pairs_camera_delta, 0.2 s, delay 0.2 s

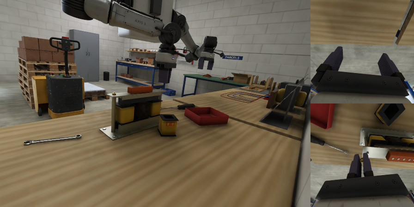R 37 -97 639, -10 96 27, -48 19 -85, 9. L 357 -255 1109, -10 96 27, -81 8 -58, 94. Base. Camera 252, 10 -96 -27

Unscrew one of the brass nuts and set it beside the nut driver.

R: position x=+29 y=+0 z=+38 rotation rx=-3.7 ry=+25.2 rz=+3.9 grip=-9 | L: position x=+1 y=+0 z=+0 | base forward=+0 left=+0 turn_left=+0.0
